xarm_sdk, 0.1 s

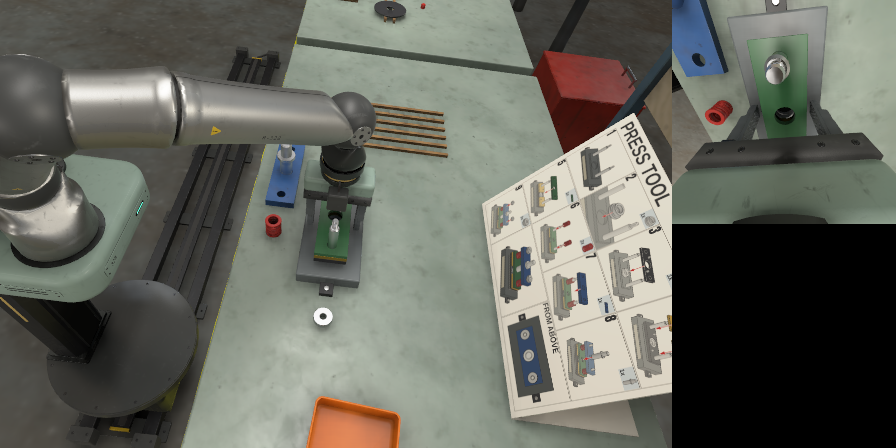R 569 27 49, 0 0 -100, 100 0 0, 73. Base. Camera 558 -448 649, 2 61 -79, 99 9 9
arm.set_servo_cartesian([568.7, 27.4, 48.6, 180.0, 0.1, 90.0])
arm.set_gripper_position(563)
base.move(0.0, 0.0, 0.0)

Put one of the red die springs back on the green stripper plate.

arm.set_servo_cartesian([568.7, 27.4, 66.6, 179.9, 0.1, 90.0])
base.move(0.0, 0.2, 0.0)
